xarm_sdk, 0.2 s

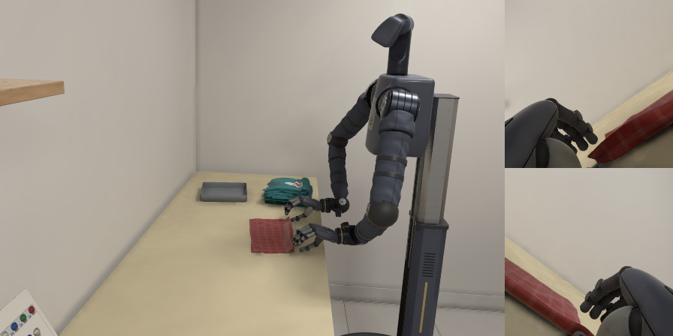R 402 -180 28, 75 12 -64, 64 10 76, 23, tips 15 28 124, 21 66 126, 4 66 125, -13 66 122, -28 69 109. L 358 130 28, 75 12 -65, -64 -10 -76, 23, tips 15 -28 124, 21 -66 125, 4 -66 125, -13 -66 122, -28 -68 109. Base. Camera 357 1784 726, 10 -96 -24, -99 -11 3
right.set_servo_cartesian([401.5, -180.1, 28.4, 130.2, 0.1, 99.2])
right.set_gripper_position(205)
right.move_thumb(15.3, 27.8, 124.2)
right.move_index(20.8, 66.0, 125.5)
right.move_middle(4.2, 65.9, 125.0)
right.move_ring(-12.7, 65.9, 121.8)
right.move_little(-27.7, 68.7, 109.2)
left.set_servo_cartesian([357.7, 129.6, 28.4, -130.3, 0.0, -80.6])
left.set_gripper_position(207)
left.move_thumb(15.3, -27.8, 124.4)
left.move_index(21.1, -66.1, 125.1)
left.move_middle(4.3, -66.3, 125.1)
left.move_ring(-12.8, -66.1, 121.6)
left.move_little(-27.9, -68.3, 109.5)
base.move(0.0, 0.0, 0.0)

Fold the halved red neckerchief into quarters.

right.set_servo_cartesian([394.0, -181.4, 29.9, 130.4, 0.1, 99.2])
right.set_gripper_position(206)
right.move_thumb(15.2, 27.5, 124.2)
right.move_index(21.1, 66.1, 125.2)
right.move_middle(4.3, 65.8, 125.2)
right.move_ring(-12.4, 65.6, 121.4)
right.move_little(-27.6, 68.7, 109.1)
left.set_servo_cartesian([350.3, 128.2, 29.8, -130.5, 0.0, -80.6])
left.set_gripper_position(208)
left.move_thumb(15.0, -27.3, 124.6)
left.move_index(21.6, -66.6, 125.8)
left.move_middle(4.1, -66.0, 125.2)
left.move_ring(-12.7, -66.4, 122.0)
left.move_little(-27.9, -67.6, 109.0)
base.move(-0.2, 0.0, 0.0)
